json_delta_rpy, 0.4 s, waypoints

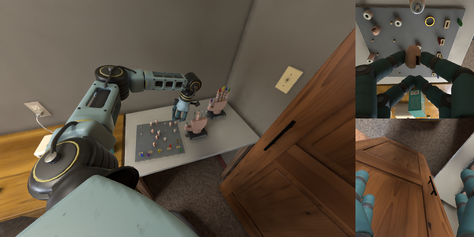R 398 -189 605, 0 0 -100, 0 100 0, 112, tips 19 -66 131, 19 66 131, -19 66 131, -19 -66 131. L 472 347 182, -24 20 -95, -63 -78 0, 12, tips 19 12 130, 19 -17 131, -19 -5 131, -19 5 130. Base. Head 39 46. Camera 117 52 652, 54 44 -72, 63 -78 0

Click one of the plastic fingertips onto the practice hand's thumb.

{"right": {"position": {"x": -0.1, "y": -0.6, "z": 0.0}, "rotation": {"roll": 0.1, "pitch": 0.0, "yaw": 0.0}}, "left": {"position": {"x": 31.5, "y": -31.7, "z": 1.7}, "rotation": {"roll": 0.0, "pitch": -0.3, "yaw": 4.0}, "grip": 0.00, "thumb": {"thumb_x": 0.0, "thumb_y": -20.9, "thumb_z": -11.5}, "index": {"index_x": 0.0, "index_y": 35.8, "index_z": -21.9}, "middle": {"middle_x": 0.0, "middle_y": 34.1, "middle_z": -25.5}, "ring": {"ring_x": 0.0, "ring_y": -33.2, "ring_z": -24.5}}, "base": {"forward": -0.1, "left": 0.0, "turn_left": 0.0}, "head": {"pan": -0.1, "tilt": 0.0}}
